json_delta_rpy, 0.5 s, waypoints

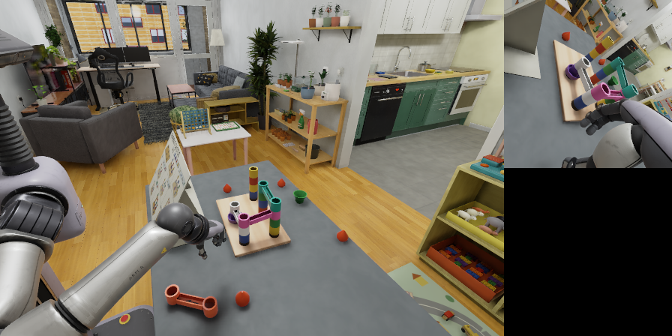R 426 -273 141, 1 0 -100, 85 52 0, 40, tips 12 13 104, 20 66 105, 6 65 105, -9 34 55. Base. Camera 316 -720 636, 40 77 -49, 89 -46 0

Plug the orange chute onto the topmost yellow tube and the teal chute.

{"arm": {"position": {"x": -81.9, "y": -37.7, "z": -68.4}, "rotation": {"roll": 0.3, "pitch": 0.3, "yaw": 13.0}, "grip": 0.50, "thumb": {"thumb_x": -0.2, "thumb_y": 0.2, "thumb_z": 0.0}, "index": {"index_x": 0.0, "index_y": 0.2, "index_z": 0.0}, "middle": {"middle_x": 0.0, "middle_y": 0.1, "middle_z": 0.0}, "ring": {"ring_x": -0.2, "ring_y": 0.0, "ring_z": -0.6}}, "base": {"forward": 0.1, "left": 0.0, "turn_left": 0.0}}
